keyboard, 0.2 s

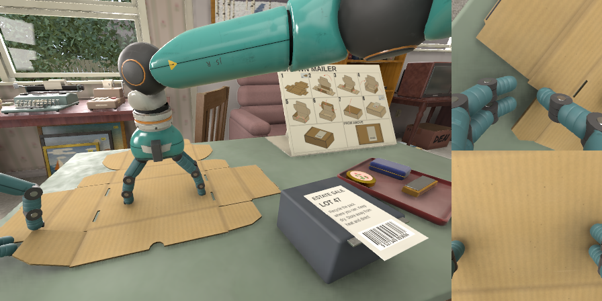R -124 234 336, -2 99 11, 96 -1 27, 126, tips 0 -72 145, 12 70 146, -12 72 146. L -305 220 214, 19 94 28, 56 -34 76, 20, tips 0 19 145, 12 -18 147, -12 -18 146. Base. Camera 251, 0 39 92, 100 0 0

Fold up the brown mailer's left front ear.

R> x15 thumb 0 1 0 L> a1 f1 w1
